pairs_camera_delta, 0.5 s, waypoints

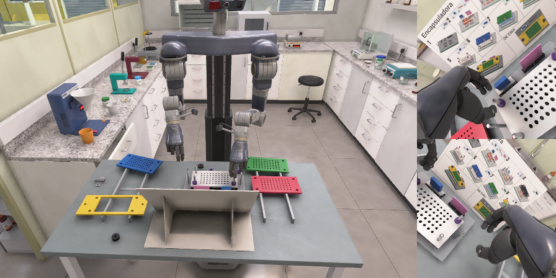R -130 74 1171, 2 85 52, 16 52 -84, 34, tips 15 22 124, 24 71 125, 6 72 125, -10 40 66, -21 39 59. L 115 147 1151, 1 86 51, 21 -50 84, 30, tips 15 -24 124, 24 -70 126, 7 -69 125, -10 -40 66, -22 -39 59. Base. Camera 854, -2 -85 -52

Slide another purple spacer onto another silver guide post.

R: position x=+82 y=+18 z=+76 rotation rx=-0.8 ry=-29.5 rz=-17.9 grip=-1 thumb thumb_x=+0 thumb_y=+1 thumb_z=+0 index index_x=+0 index_y=+0 index_z=+0 middle middle_x=+0 middle_y=-1 middle_z=+0 ring ring_x=+0 ring_y=+0 ring_z=+0 little little_x=+0 little_y=+0 little_z=+0 | L: position x=+88 y=-59 z=+79 rotation rx=+1.3 ry=+16.8 rz=+9.2 thumb thumb_x=+0 thumb_y=+0 thumb_z=+0 index index_x=+0 index_y=+1 index_z=+0 middle middle_x=+0 middle_y=+0 middle_z=+0 ring ring_x=+0 ring_y=+1 ring_z=-1 little little_x=+0 little_y=+0 little_z=+0 | base forward=+0 left=+0 turn_left=+0.0
